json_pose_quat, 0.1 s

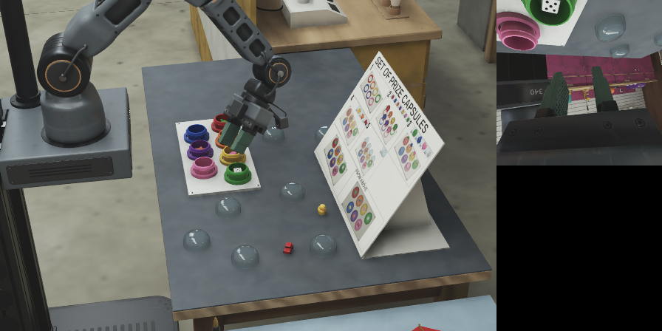R 412 -90 113, -54 -35 -77, 53 -85 1, 34. Base. Camera 245 -1666 1084, 11 83 -55, 99 -14 -2
{"arm": {"position": [0.412, -0.090, 0.113], "rotation": [0.098, 0.903, 0.259, -0.328], "gripper": 0.034}, "base": [0.000, 0.000, 0.000]}

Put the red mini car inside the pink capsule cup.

{"arm": {"position": [0.430, -0.147, 0.112], "rotation": [0.115, 0.890, 0.321, -0.302]}}
